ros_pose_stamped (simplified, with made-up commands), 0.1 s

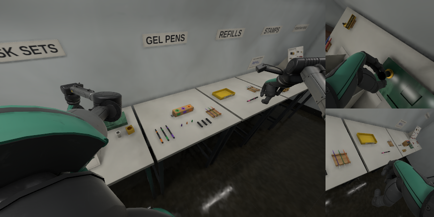R 728 -93 267, 0 -1 -100, 100 9 0, 26, tips 16 19 107, 16 76 108, 6 43 75, -10 40 66, -22 39 60. L 205 763 96, 23 -25 -94, 66 -67 34, 16, tips 14 -24 124, 24 -57 125, 6 -54 125, -10 -41 57, -22 -41 52. Base. Head 35 38. Camera 83 49 580, 63 46 -63, 57 -82 -2
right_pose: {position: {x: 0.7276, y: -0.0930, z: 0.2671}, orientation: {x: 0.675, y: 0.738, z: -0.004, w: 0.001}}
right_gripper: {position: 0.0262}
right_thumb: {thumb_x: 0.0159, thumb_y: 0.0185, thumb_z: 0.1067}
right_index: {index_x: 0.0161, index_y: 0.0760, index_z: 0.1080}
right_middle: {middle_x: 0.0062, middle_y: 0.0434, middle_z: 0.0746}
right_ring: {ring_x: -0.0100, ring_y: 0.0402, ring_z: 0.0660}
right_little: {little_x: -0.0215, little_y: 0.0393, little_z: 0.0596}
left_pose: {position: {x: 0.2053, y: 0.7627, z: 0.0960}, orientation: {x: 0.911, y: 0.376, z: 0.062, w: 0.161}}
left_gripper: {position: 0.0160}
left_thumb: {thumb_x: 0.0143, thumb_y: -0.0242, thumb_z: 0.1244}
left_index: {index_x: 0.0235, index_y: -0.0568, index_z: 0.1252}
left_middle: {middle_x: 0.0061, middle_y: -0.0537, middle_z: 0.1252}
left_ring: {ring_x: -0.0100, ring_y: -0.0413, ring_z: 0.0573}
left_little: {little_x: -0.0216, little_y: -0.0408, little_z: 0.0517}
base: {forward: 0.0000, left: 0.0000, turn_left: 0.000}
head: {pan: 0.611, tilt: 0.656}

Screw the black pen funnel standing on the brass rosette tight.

right_pose: {position: {x: 0.7277, y: -0.0925, z: 0.2673}, orientation: {x: 0.675, y: 0.738, z: -0.004, w: 0.001}}
right_gripper: {position: 0.0268}
right_thumb: {thumb_x: 0.0160, thumb_y: 0.0184, thumb_z: 0.1068}
right_index: {index_x: 0.0158, index_y: 0.0761, index_z: 0.1080}
right_middle: {middle_x: 0.0062, middle_y: 0.0431, middle_z: 0.0741}
right_ring: {ring_x: -0.0101, ring_y: 0.0403, ring_z: 0.0656}
right_little: {little_x: -0.0213, little_y: 0.0393, little_z: 0.0597}
left_pose: {position: {x: 0.2071, y: 0.7664, z: 0.0966}, orientation: {x: 0.947, y: 0.273, z: 0.048, w: 0.164}}
left_gripper: {position: 0.0013}
left_thumb: {thumb_x: 0.0159, thumb_y: -0.0347, thumb_z: 0.1219}
left_index: {index_x: 0.0225, index_y: -0.0521, index_z: 0.1238}
left_middle: {middle_x: 0.0061, middle_y: -0.0490, middle_z: 0.1223}
left_ring: {ring_x: -0.0100, ring_y: -0.0414, ring_z: 0.0572}
left_little: {little_x: -0.0212, little_y: -0.0408, little_z: 0.0515}
base: {forward: 0.0001, left: -0.0001, turn_left: 0.000}
head: {pan: 0.611, tilt: 0.655}
